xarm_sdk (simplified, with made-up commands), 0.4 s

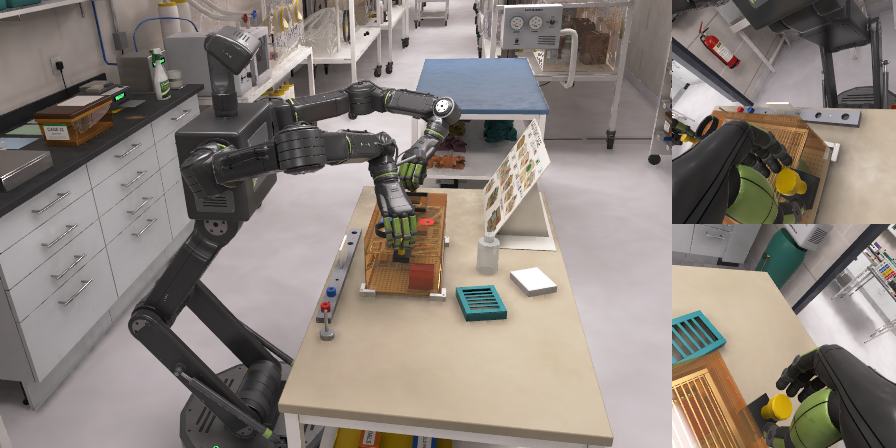R 495 -181 999, 0 0 -100, 49 -87 0, 38, tips 15 20 125, 21 73 125, 4 73 126, -13 73 122, -27 75 109. L 498 175 997, -2 0 -100, 70 72 -1, 37, tips 15 -21 124, 22 -73 126, 4 -73 125, -12 -74 122, -28 -75 110. Base. Camera 608 -1460 1665, -19 88 -44, 98 18 -5
right.set_servo_cartesian([494.8, -180.7, 999.1, -179.9, 0.0, 29.1])
right.set_gripper_position(334)
right.move_thumb(15.5, 20.4, 124.5)
right.move_index(21.4, 73.0, 125.3)
right.move_middle(4.0, 73.1, 125.7)
right.move_ring(-12.8, 73.0, 122.0)
right.move_little(-27.2, 75.0, 109.3)
left.set_servo_cartesian([497.6, 175.0, 997.3, -179.4, -0.8, 135.7])
left.set_gripper_position(331)
left.move_thumb(15.3, -20.7, 124.3)
left.move_index(21.5, -73.2, 125.8)
left.move_middle(3.9, -73.0, 125.2)
left.move_ring(-12.4, -73.9, 122.0)
left.move_little(-27.9, -75.5, 109.6)
base.move(0.0, 0.0, 0.0)

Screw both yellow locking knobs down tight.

right.set_servo_cartesian([492.3, -180.5, 1000.5, -178.1, -0.1, 70.5])
right.move_thumb(15.7, 19.7, 124.6)
right.move_index(21.4, 72.8, 125.2)
right.move_middle(4.3, 73.7, 125.7)
right.move_ring(-12.7, 73.1, 122.0)
right.move_little(-27.2, 74.7, 109.3)
left.set_servo_cartesian([495.9, 174.1, 999.1, -181.6, -0.3, 183.7])
left.set_gripper_position(332)
left.move_thumb(15.1, -20.9, 124.3)
left.move_index(21.5, -73.0, 125.7)
left.move_middle(4.0, -72.9, 125.2)
left.move_ring(-12.4, -73.2, 121.9)
left.move_little(-28.4, -74.8, 109.5)
